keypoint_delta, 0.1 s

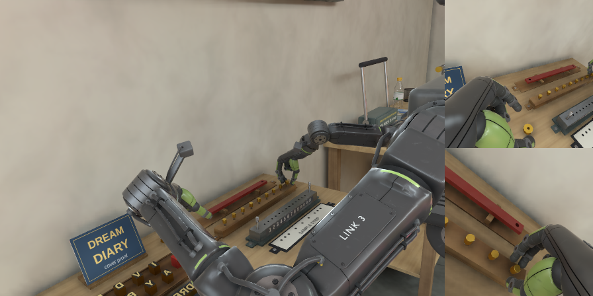R 199 489 1140, -3 100 3, -73 -4 68, 19, tips 15 30 124, 24 65 125, 6 64 125, -10 40 66, -21 39 60. L -80 355 696, 59 70 39, 55 0 -84, 24, tips 15 -19 124, 15 -75 125, 6 -43 75, -10 -40 66, -21 -39 60. Base. Camera 538, -2 29 96, 100 8 0

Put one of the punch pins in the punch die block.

R500500500493500507508500493t500506500i500496500m500496500r500500499l501500499 L500500500503500496498500504t500501500i500500500m500500500r499500500l500500500
